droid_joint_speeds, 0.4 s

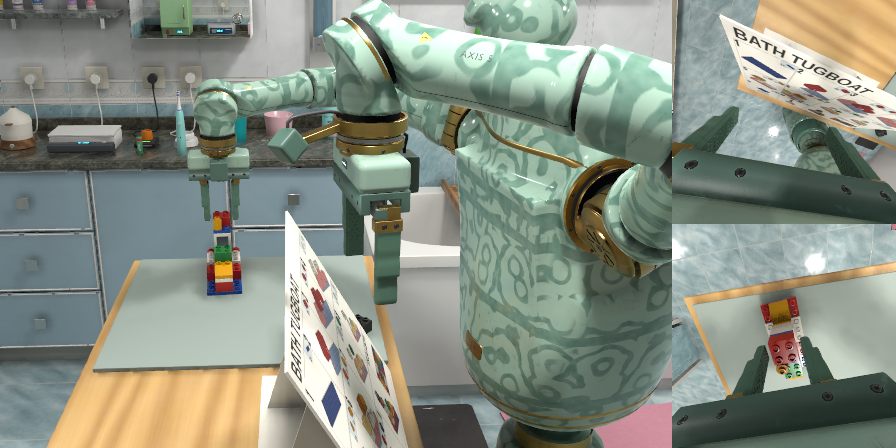R joints 111 65 -104 90 -119 107 -94, 499 -420 127, 0 -1 -100, -100 8 0, 42. L joints 158 54 -127 108 164 -117 84, 405 295 314, -1 1 -100, 0 -100 -1, 110. Torso joints 315. Base. Camera 591 967 619, -21 -91 -35, -98 22 0

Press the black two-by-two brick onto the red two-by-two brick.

[0.17, 0.02, 0.02, 0.19, -0.03, 0.21, -0.05, 0.59, 0.00, 0.00, 0.00, 0.00, 0.00, 0.00, 0.00, 0.00, 0.000, 0.000, 0.000, 0.000]
